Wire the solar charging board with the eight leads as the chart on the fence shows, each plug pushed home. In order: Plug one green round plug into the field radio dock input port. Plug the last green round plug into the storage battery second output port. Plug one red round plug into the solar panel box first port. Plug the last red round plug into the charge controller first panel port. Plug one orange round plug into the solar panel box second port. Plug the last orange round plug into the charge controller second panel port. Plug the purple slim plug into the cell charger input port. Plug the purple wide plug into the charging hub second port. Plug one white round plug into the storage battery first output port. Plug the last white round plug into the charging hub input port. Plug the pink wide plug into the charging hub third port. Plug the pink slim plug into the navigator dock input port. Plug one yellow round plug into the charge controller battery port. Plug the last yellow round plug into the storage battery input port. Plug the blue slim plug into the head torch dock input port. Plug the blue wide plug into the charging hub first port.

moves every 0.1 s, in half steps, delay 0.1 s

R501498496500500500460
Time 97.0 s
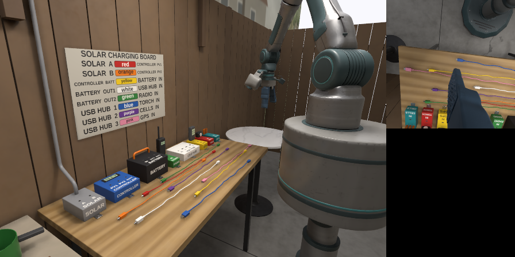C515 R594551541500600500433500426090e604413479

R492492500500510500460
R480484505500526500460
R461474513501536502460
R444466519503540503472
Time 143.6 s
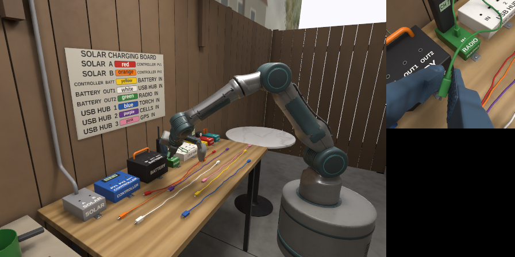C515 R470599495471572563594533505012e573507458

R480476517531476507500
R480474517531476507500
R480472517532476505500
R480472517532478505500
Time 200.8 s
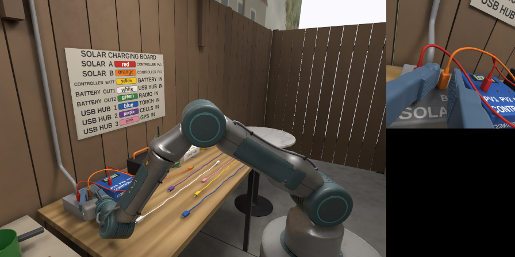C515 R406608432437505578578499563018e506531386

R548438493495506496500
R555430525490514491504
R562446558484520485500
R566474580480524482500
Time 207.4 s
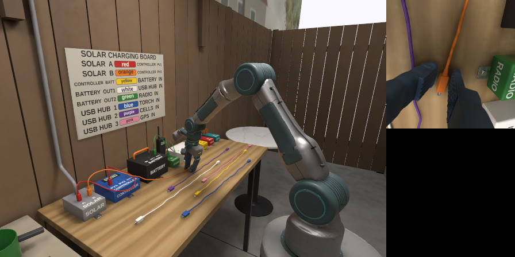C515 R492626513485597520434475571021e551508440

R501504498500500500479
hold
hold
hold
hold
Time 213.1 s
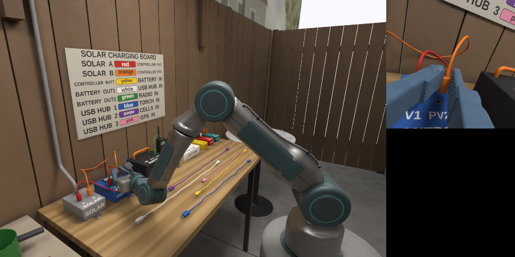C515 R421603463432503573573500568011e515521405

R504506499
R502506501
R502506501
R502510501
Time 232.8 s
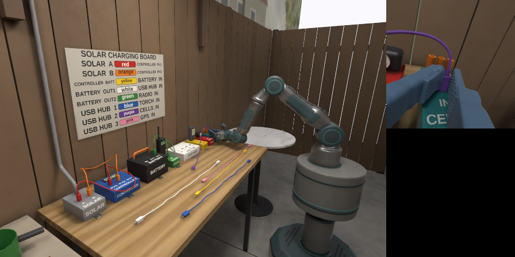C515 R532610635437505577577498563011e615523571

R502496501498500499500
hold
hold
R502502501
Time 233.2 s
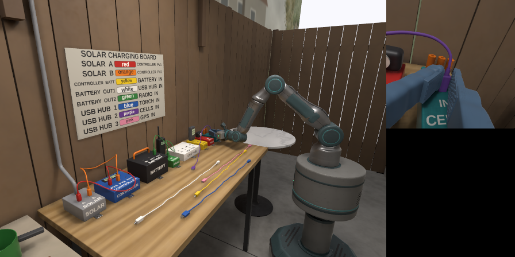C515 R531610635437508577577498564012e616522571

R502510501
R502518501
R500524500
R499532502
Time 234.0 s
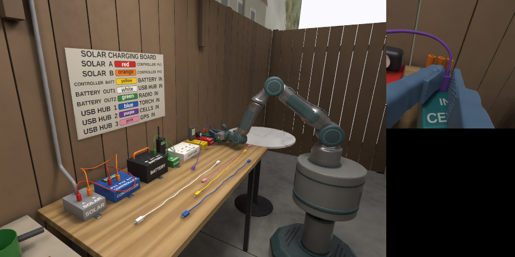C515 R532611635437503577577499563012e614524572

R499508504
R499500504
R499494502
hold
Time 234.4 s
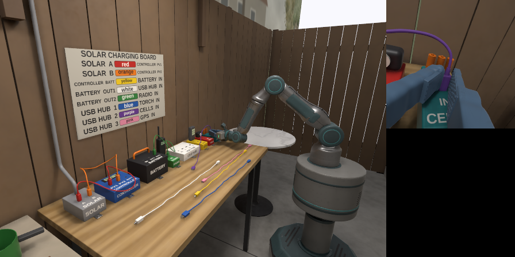C515 R532611635437507577577498563011e616522571

hold
R499494502499500502510
R499494502499500502506
hold
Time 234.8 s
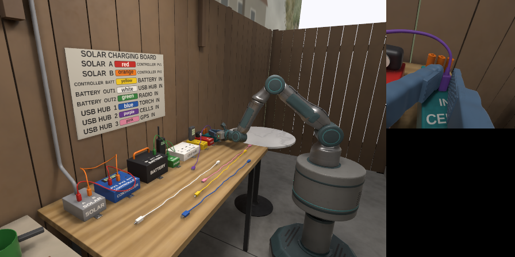C515 R532611635437508577577498563020e616522571

hold
R502494499
R511492491
R520488483
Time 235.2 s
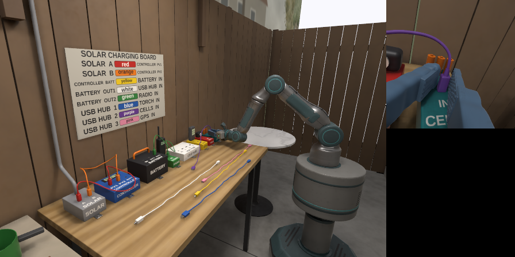C515 R532610635437508577577498563018e616522571

R529480471
R533468466500498500500
R536444463495494496500
R533426464490488493509
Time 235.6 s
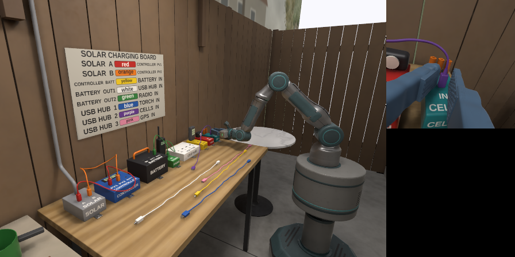C515 R536607630436508577577498564018e620517568

R521436462483482487500
R509468463478480481500
R497492462478478477500
R495500461480476475500
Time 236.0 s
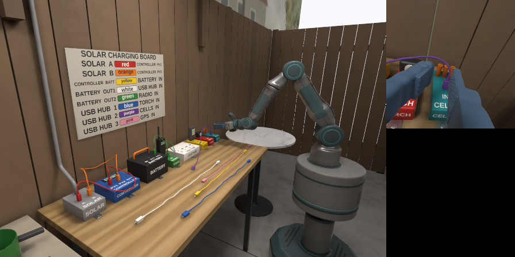C515 R540596621429524566568500573027e636503563

R495502461481476474500
R497502460481476474500
R496502457483476474500
R496502457485476475500
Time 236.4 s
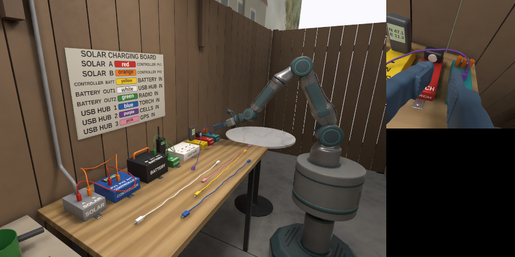C515 R538597613426545549555499584027e646497562

R495502459485474473500
R497500460487474473500
R499500460489474472500
R498500458489474472500
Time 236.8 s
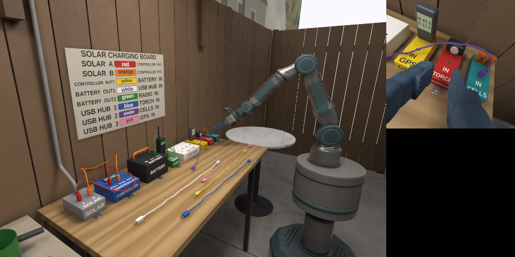C515 R537598605429563531539499592027e651495561

R498500458489474472500
R499500460489474472500
R499498460492474471500
R499498462494474471500
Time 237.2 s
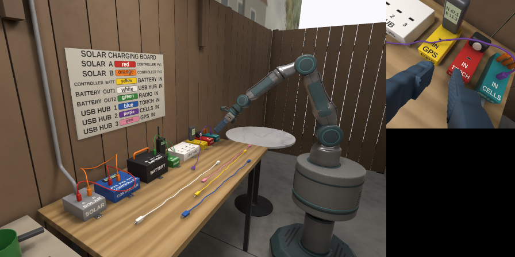C515 R536599596439578514521499598027e651495561

R501500463494474471500
R502502465494474471500
R503500468496474472500
R503500468496474470500
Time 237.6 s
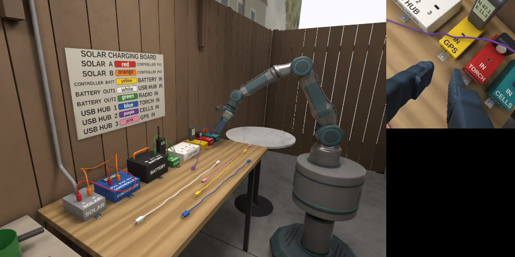C515 R535599589455589500503501600027e646497562

R503498468496476470500
R503498470498476470500
R504498472498476470500
R503498474498476470500
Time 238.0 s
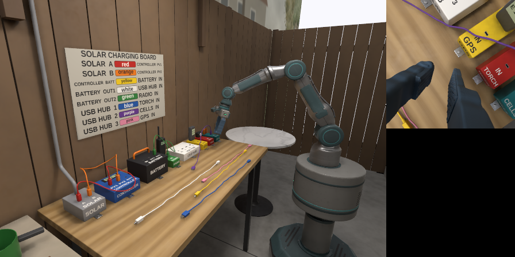C515 R535599582475597493485504599027e638502563

R505498474499476468500
R505498474501478469500
R506498479501478467500
R506498481501478467500
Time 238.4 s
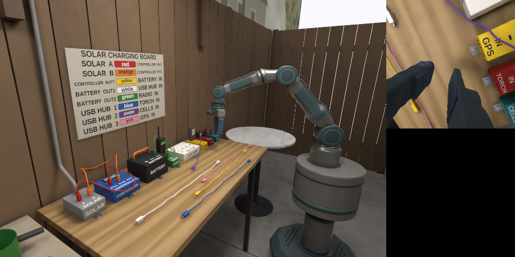C515 R536600577499599490471509595027e628509563

R506498485501480467500
R507496490501476469500
R506496495492446483500
R504498499482412499500
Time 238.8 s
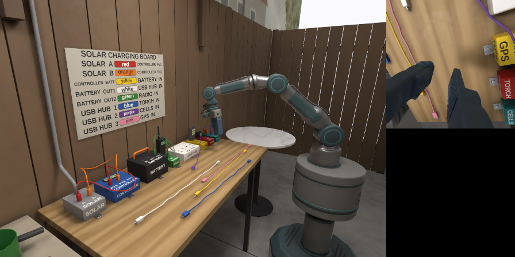C515 R536600575520598492460516590027e616520562

R506496502473392507500
R504498499472388509500
R502498501472388509500
R502498501472388509500
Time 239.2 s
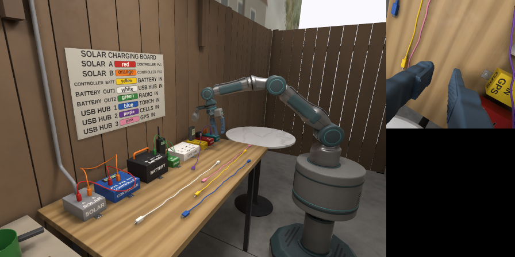C515 R536600574524597493408525532027e614522562

R502496501471388508500
R502498499471388508500
R504498501471390508500
R504498501472390509500
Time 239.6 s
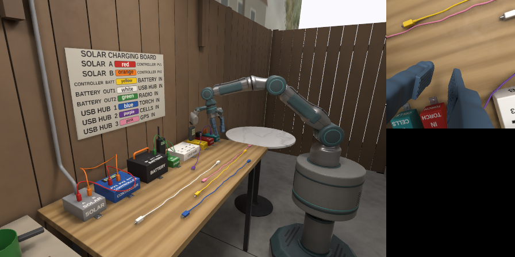C515 R536600574524597493414518452027e614522562

R502496501472388509500
R502496499472388509500
R502496499473388507500
R504496501471388506500
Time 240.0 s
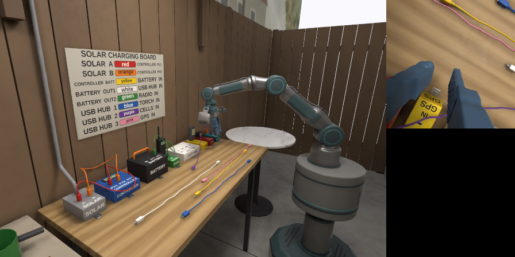C515 R536600574523597493465502406027e614522562

R504498501471388506500
R504498501471390508500
R502498499472390509500
R502496499472388509500
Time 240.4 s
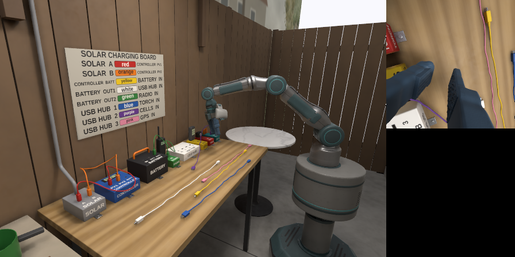C515 R536600575523597493551481416027e614522562

R502496499473388507500
R504496501475396507500
R504498501484432504500
hold
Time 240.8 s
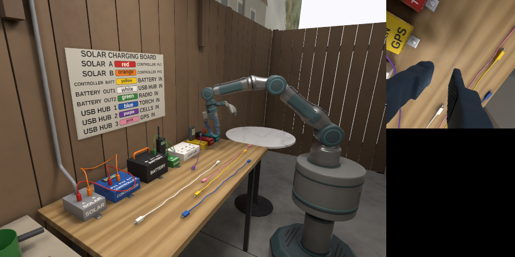C515 R536600575523597493594476478027e614522562

R502498499500496500500
hold
hold
hold
hold
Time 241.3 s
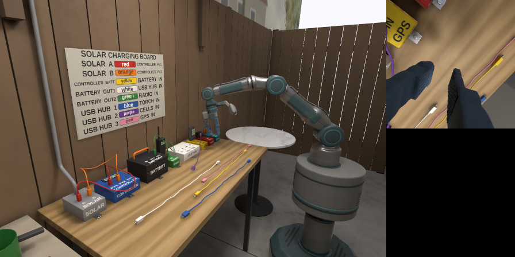C515 R536600574523597493595476482027e614522562

hold
R504498501
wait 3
B500503500
B498511500
B496522500
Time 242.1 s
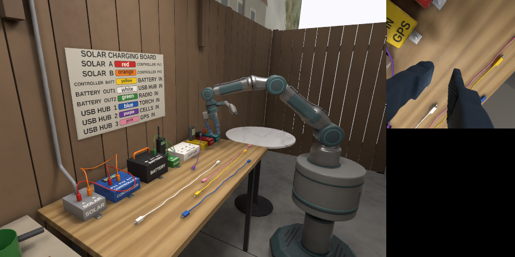C515 R536600574523597493595476482027e614522562

B494535500
R501498498500500500500 B492546500
R501498498 B491555500
B490561500
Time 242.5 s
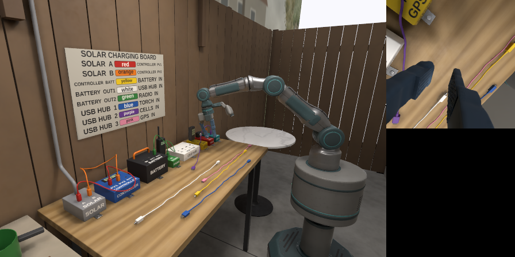C515 R528600561523597493595476482027e607522551

B489566500
B488569501
B488569501
B489566500
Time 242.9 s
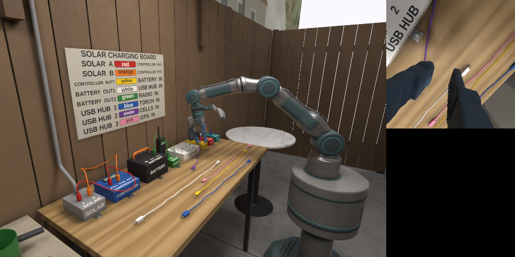C515 R513600537523597493595476482027e593522528

B490561500
B491553500
B493544501
B494533500
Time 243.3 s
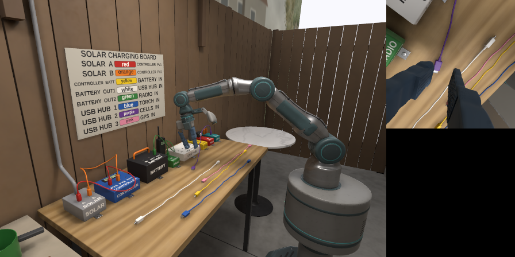C515 R500600517524597493595476482027e579522507

B496522500
hold
hold
hold
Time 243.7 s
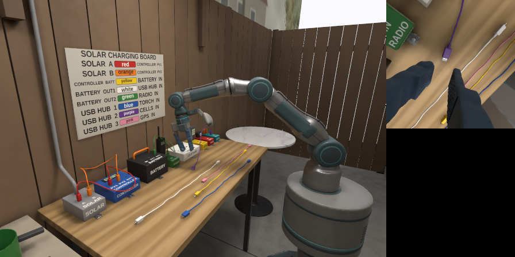C515 R496600510524597493595476483027e574521498

hold
hold
hold
hold
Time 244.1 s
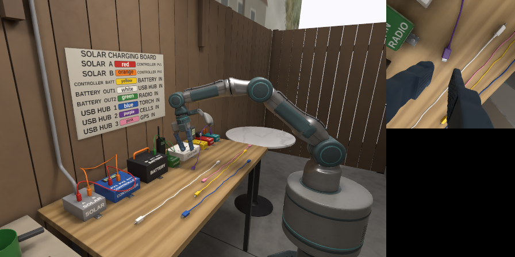C515 R496600511523597493595476483027e574522498

R515534504500504500500
R528570510498508499500
R536590513498508501500
R533584514498508501500
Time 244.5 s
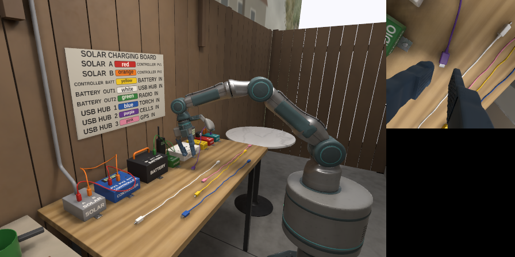C515 R499609512524597492595475479027e574521499

R524570511
R512554510
R503536505
R503524503
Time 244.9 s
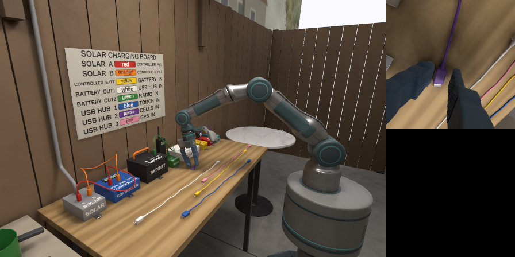C515 R503623514523597490594475477027e574522501

R502514501
R502508501
hold
R504508499
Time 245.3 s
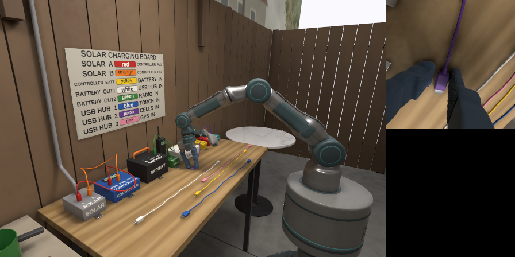C515 R503626514522597491594476477025e573523502

R504508499500500500475
hold
hold
hold
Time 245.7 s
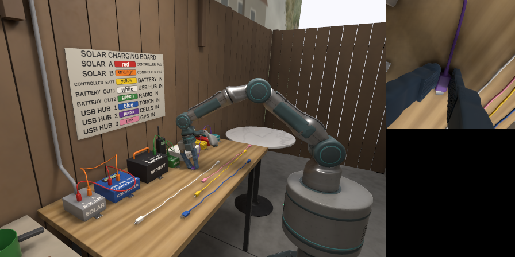C515 R502626514522597491595477477017e573523501

hold
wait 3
R506486500
R506470500
R504444499
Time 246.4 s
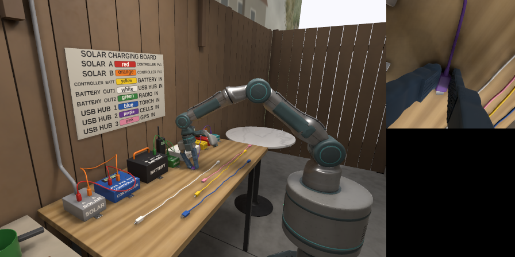C515 R503626514522597491594476477016e573523501

R502432501502500501500
R500436506513498504500
R499452510524494509500
R499468516532492511500
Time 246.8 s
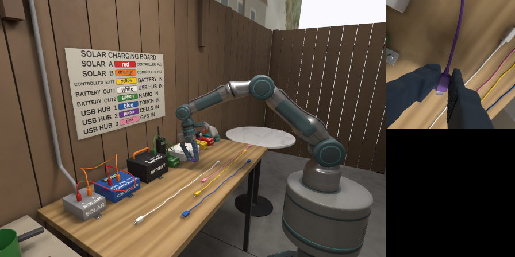C515 R503615515521598494595478477016e577519500

R498476522536490513500
R496482528536490513500
R496484528535488515500
R497486532533488514500
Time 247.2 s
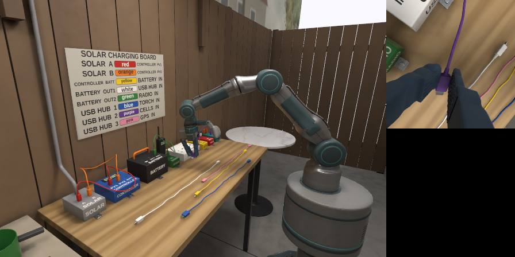C515 R502610519513597518597491479016e582513494

R497486532534486512500
R496488534534484512500
R494486534533484514500
R496484536532482513500
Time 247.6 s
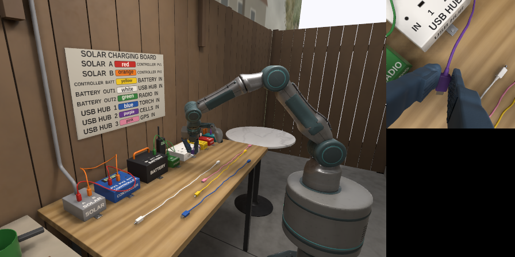C515 R501608525504592539599502486016e586509490

R493484538532482511500
R493484540532480511500
R493484540532480511500
R494482542531480509500
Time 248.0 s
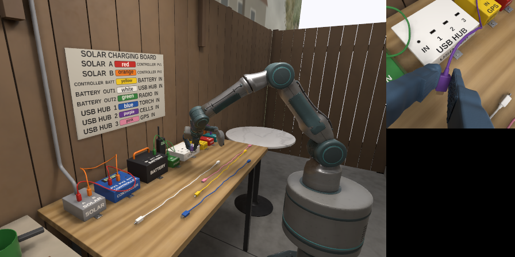C515 R499605533488579560599513503016e589506489

R493482544531480507500
R493482546531478507500
R493480546531478507500
R493478546532480505500
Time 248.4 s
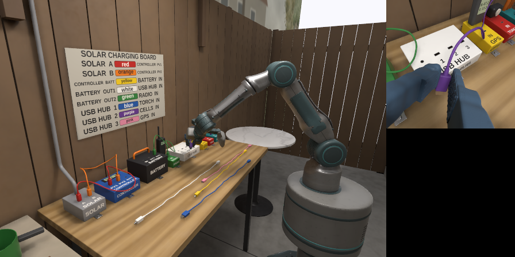C515 R497602542474564573597515521016e591505489

R493480546534480504500
R493480546534482506500
R493480544534482506500
R494480542534482506500
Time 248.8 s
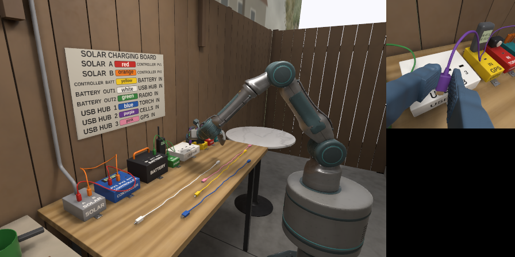C515 R496600550463548580593512536016e591505491

R494480542533480508500
R492478541533480510500
R493480540532480511500
R489490536530478511500
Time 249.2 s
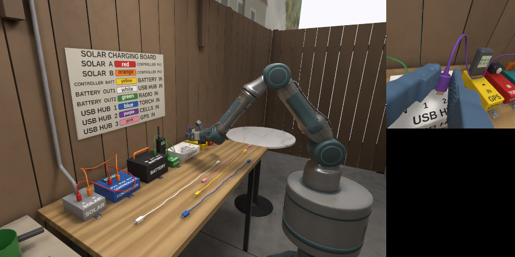C515 R494596560449525582586505551016e589507496

R488506534528476512500
R483540528519480508500
R482568520510484501500
R486552511
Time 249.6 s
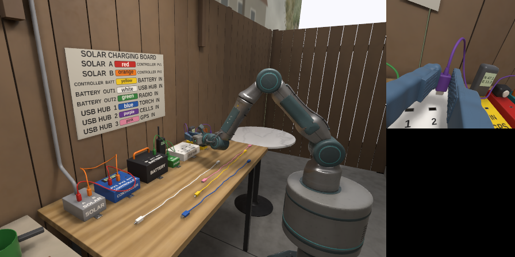C515 R492596567437508577578500563016e583514503

R497520503
R502496499500500500500
hold
hold
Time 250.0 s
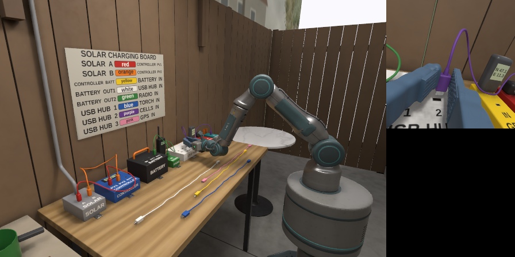C515 R489605569433506574574498567016e578519506

R502504501
R502510501502500501500
R502510499
R502506499
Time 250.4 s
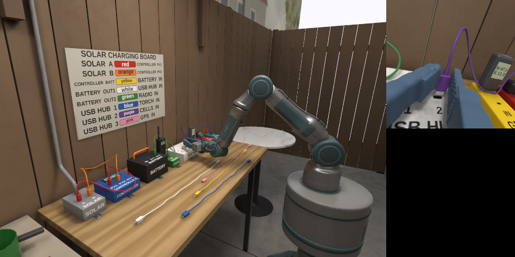C515 R489607569433505574574497567016e577520507

R502504499
R502506501
R502508501
R502514501
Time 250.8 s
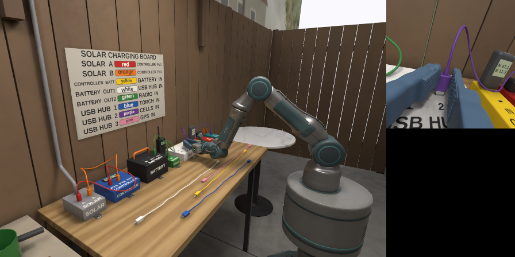C515 R489608568433505574574497567016e576521507

R502520501
R502524501
R502530501
R501534502
